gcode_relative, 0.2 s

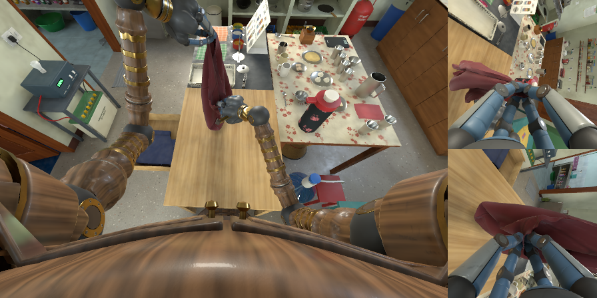R 667 35 411, 64 53 -56, 76 -33 56, 3, tips 0 -9 180, 11 4 182, 1 13 183, -9 1 183. L 738 80 722, 53 -58 -62, 73 -6 68, 1, tips 0 10 180, 11 2 181, 1 -11 182, -10 -4 184. Base. Camera 99 3 1077, 44 2 -90, 4 -100 0

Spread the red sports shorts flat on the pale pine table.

T1 G91 G1 X0.0 Y0.0 Z0.0 A0.0 B0.0 C0.0 S0.0
T2 G91 G1 X0.0 Y0.0 Z0.0 A0.0 B0.0 C0.0 S0.0
